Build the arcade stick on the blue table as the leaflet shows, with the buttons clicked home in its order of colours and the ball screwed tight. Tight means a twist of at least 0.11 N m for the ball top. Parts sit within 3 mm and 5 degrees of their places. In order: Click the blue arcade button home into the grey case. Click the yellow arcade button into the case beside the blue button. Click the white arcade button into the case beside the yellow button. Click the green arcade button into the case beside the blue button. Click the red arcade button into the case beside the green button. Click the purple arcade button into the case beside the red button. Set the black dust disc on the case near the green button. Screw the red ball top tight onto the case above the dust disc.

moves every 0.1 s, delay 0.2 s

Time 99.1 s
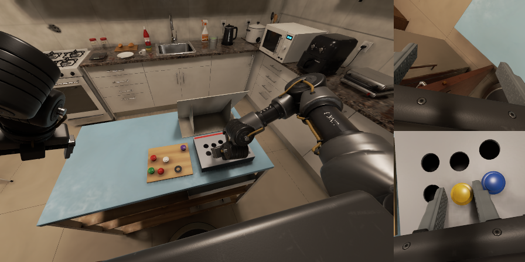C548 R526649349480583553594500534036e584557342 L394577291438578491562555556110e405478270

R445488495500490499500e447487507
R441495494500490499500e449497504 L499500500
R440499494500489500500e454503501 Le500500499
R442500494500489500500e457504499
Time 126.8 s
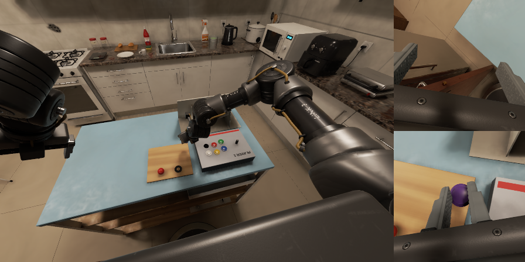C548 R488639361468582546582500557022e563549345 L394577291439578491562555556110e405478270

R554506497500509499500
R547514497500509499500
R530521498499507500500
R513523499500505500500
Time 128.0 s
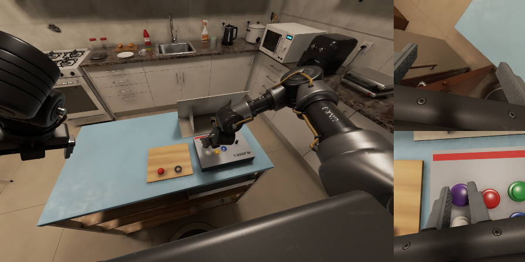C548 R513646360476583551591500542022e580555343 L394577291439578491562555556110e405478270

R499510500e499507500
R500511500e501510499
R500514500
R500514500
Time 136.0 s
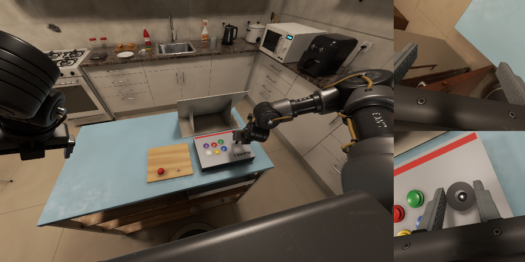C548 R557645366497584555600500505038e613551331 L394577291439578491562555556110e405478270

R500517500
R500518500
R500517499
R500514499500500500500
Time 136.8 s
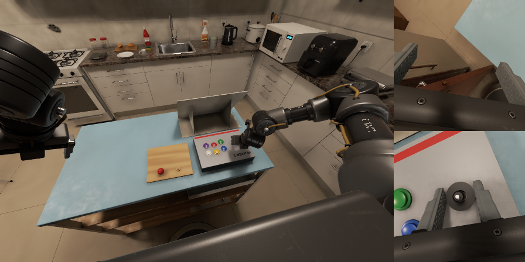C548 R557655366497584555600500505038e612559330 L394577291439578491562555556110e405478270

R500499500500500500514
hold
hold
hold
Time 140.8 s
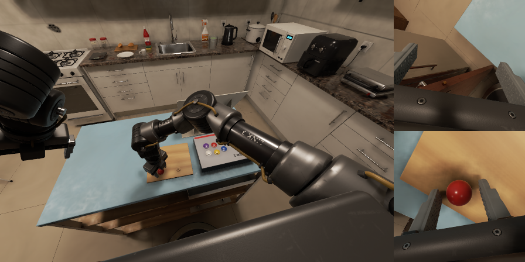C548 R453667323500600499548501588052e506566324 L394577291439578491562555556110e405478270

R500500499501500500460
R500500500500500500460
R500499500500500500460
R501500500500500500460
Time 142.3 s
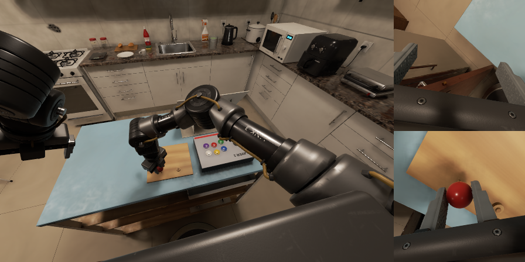C548 R453651323500600501548500588032e508555327 L394577291439578491562555556110e405478270

R533473519499488500500
R543488525499484500500
R551497529500482499500
R552500528500482499500
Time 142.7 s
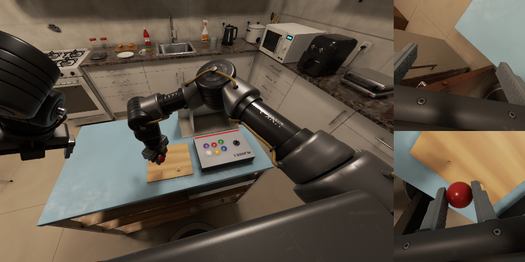C548 R463639329500600500537500593032e521544335 L394577291439578491562555556110e405478271

R552500527500481500500
R552500525499481500500
R552499524499482500500
R554500523500482499500
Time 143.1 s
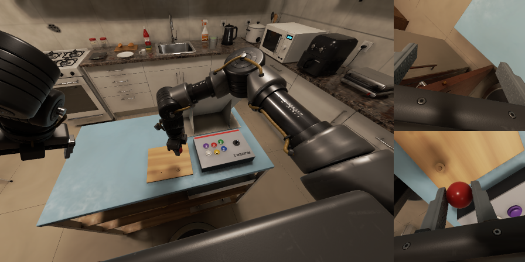C548 R483638340500600500511500599032e540541341 L394577291439578491562555556110e405478270

R554500522500482499500e546489504
R554500521500482500500e547490502
R554499519500482500500e546490499
R556499517500482499500
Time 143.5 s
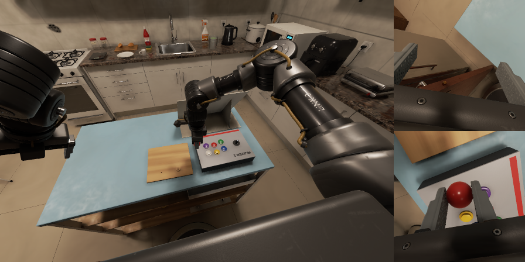C548 R505638350500600500485500599032e560537343 L394577291439578491562555556110e405477270

R556500516500482499500
R556499515500482500500
R556500513500482500500e551504491
R557500512499481500500e549505489
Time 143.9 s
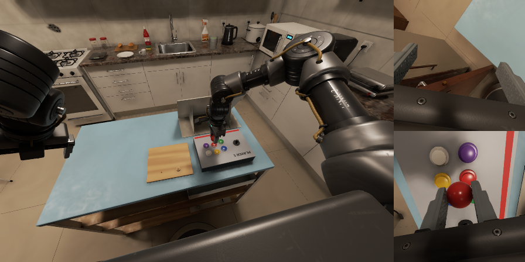C548 R530638358500600500458500591032e579534342 L394577291439578491562555556110e405477270

R556502512499481499500
R551503511500482499500
R535510507501485499500
R518516504500489500500
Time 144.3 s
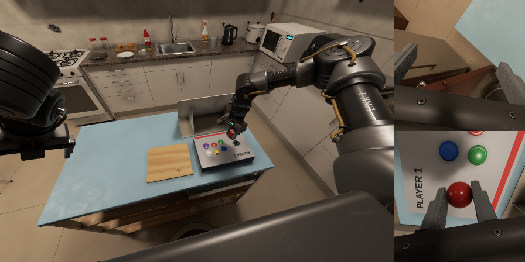C548 R550639362500600500438500578032e597536337 L394577291438578491562555556110e405478270

R506513501500494500500
hold
hold
hold
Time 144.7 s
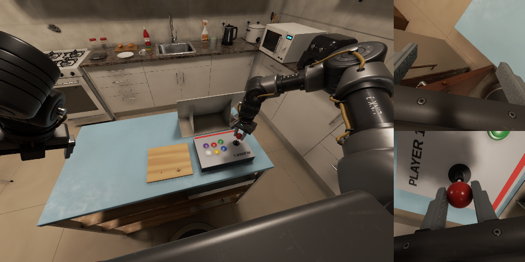C548 R558644364500600500428500569032e600538336 L394577291439578491562555556110e405478270

hold
hold
R498503499
R497505498
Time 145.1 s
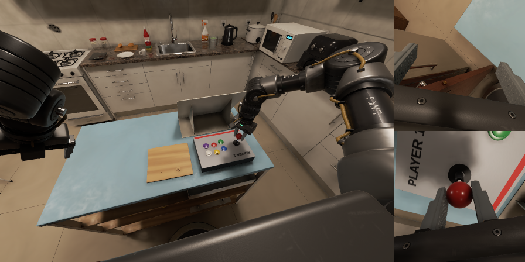C548 R558644364500600500428500569032e600538336 L394577291439578491562555556110e405478270

R498506498
R499506499
R500506500
R500506500
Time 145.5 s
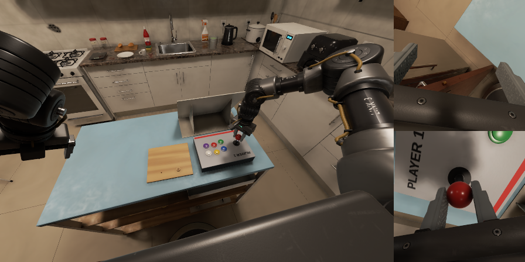C548 R557645363500600500428500569032e599540337 L394577291439578491562555556110e405478270

hold
hold
hold
R499502500500522500500e505510499
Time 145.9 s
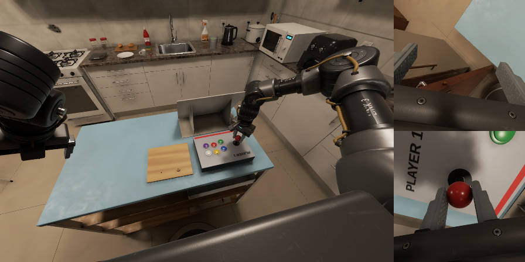C548 R557647363500600500428500569033e599541337 L394577291438578491562555556110e405478271

R499502500500544500500
R499502500500557500500
R499502500500558501500
R499502499500558501500
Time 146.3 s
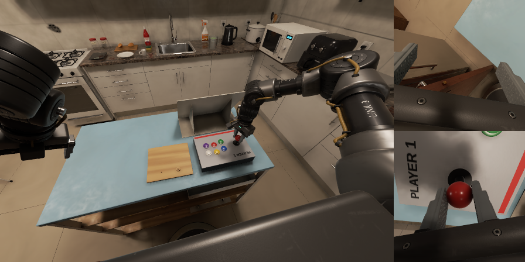C548 R557647363500600500459500591033e600544337 L394577291438578491562555556110e405478270

R498502499500558500500
R498502499500559500500
R498502499501558501500e502508499 Le500499500
R498502499501558501500
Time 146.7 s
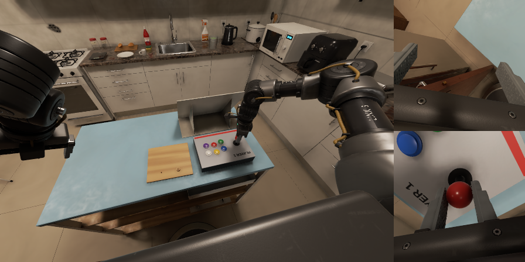C548 R557647363501600500539500592033e602549336 L394577291438578491562555556110e405478270

R498502499500558500500e501506500
R498502499500558500500
R497502499500558500500
R497502499500557500500
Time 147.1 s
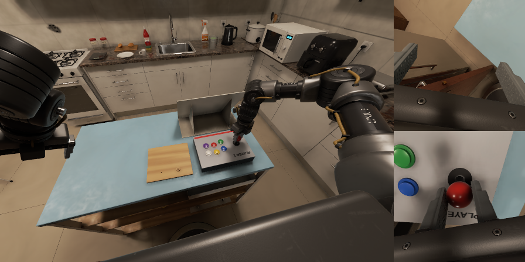C548 R557647364500600500594500535033e603551336 L394577291438578491562555556110e405478270

R497502499500557501500e502507499
R497502499500558501500
R497502499500559501500
R497502499500558501500e500504501
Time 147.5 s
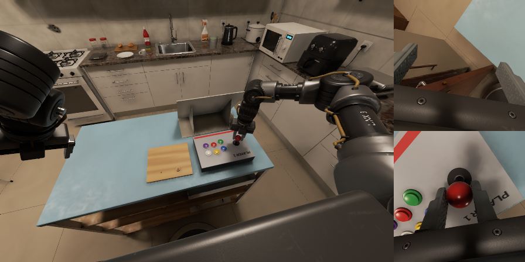C548 R557647364500600500590500457033e604554335 L394577291438578491562555556110e405478270

R497502499500557501500e499498501
R497502499501558501500e499497502
R496502500501558501500
R496502500501558501500e501505500
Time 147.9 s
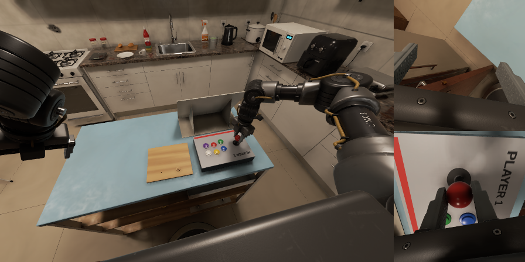C548 R558647364500600500530500405033e604554335 L394577291438578491562555556110e405478271

R497502500501558501500e500500501
R497502500501558501500
R497502500501558500500e501504499
R497501500501558500500e498498502
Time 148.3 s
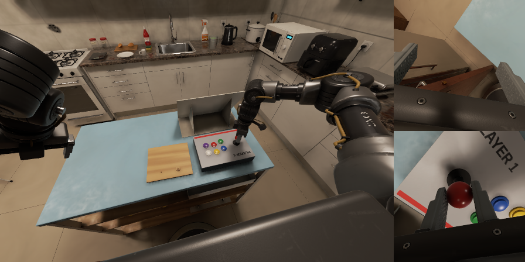C548 R557647363500600499451500413033e604554335 L394577291438578491562555556110e405477270

R497501500501558500500
R497501500501558500500e499503501
R498501500501554500500
R498501500500536500500
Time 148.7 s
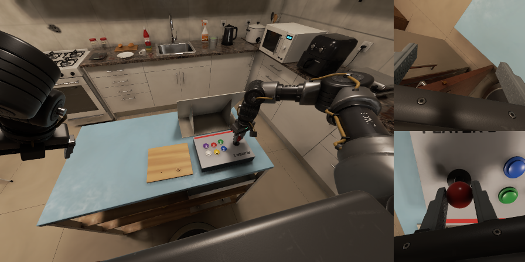C548 R557647363500600500403500475033e605555335 L394577291438578491562555556110e405478270

R498501500500515500500
hold
hold
R500500500
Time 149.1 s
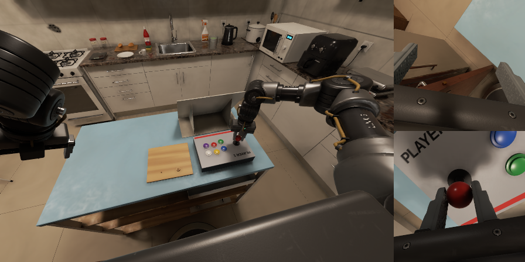C548 R557647363500600500401500516033e605556335 L394577291438578491562555556110e405478270

hold
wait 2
R500500500500500500510
hold
hold
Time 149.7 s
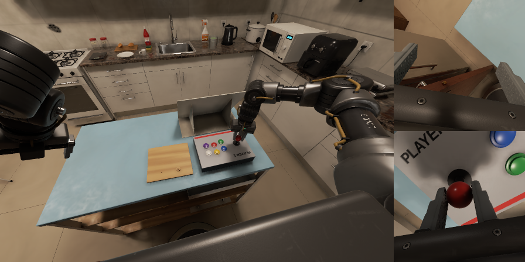C548 R557647363500600500401500516033e606556335 L394577291439578491562555556110e405477270

hold
R500500500500499500500
R499500500500482500500
R499501500500460500500
R499501500500446500500
